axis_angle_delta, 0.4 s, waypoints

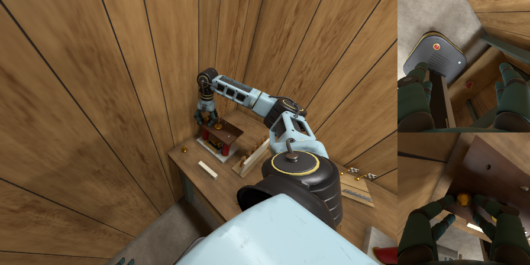R 478 -432 933, 0 0 -100, -85 -52 0, 31, tips 18 -24 131, 19 24 131, -19 24 131, -19 -23 131. L 240 171 709, 11 -37 -92, 67 -65 34, 112, tips 19 66 131, 19 -66 131, -19 -66 131, -19 66 131. Base. Head -42 45. Camera 112 -56 1374, 53 -47 -71, -67 -74 0

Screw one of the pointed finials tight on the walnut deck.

right position: -0.1 0.0 -0.1; rotation: 0.21 0.08 -0.97 0.5; gripper: 2.1; thumb: 0.0 0.4 0.0; index: 0.0 -0.6 0.0; middle: 0.0 -0.6 0.0; ring: 0.0 0.4 0.0
left position: 0.0 0.0 0.0
base: 0.0 0.0 0.0
